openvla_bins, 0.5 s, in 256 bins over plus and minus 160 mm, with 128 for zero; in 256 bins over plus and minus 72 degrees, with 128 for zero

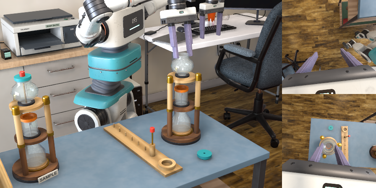R 156 -148 1475, 13 98 15, -91 18 -38, 48. L 363 -311 2074, 2 92 39, -85 22 -48, 100. Base. Camera 779, -2 -92 -39

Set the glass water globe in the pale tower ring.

128 128 128 128 128 128 120 128 128 128 128 128 128 198 128 128 128
